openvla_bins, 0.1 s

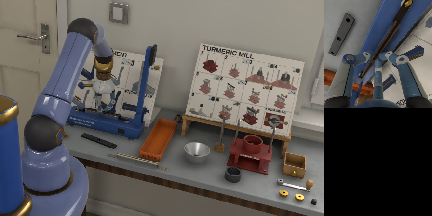R -248 7 1778, -9 88 48, 29 -44 85, 11, tips 0 -19 147, 10 7 145, -8 6 147. Base. Camera 947, 9 -88 -47

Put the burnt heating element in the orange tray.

128 124 126 128 128 128 0 128 128 128 128 128 128 128 128 128 128 128 128
